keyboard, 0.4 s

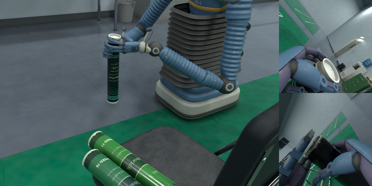R -81 579 1436, 38 -7 -92, -92 4 -38, 61, tips 10 6 145, 22 84 141, 7 80 142, -10 85 138. L -106 510 1466, -81 -13 57, 58 -8 81, 70, tips 17 -8 145, 26 -82 144, 6 -106 142, -10 -106 137. Camera 1080, 3 50 86, 100 -7 0

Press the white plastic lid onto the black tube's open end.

R> x15 thumb 0 -1 0 L> x8 thumb -1 0 2
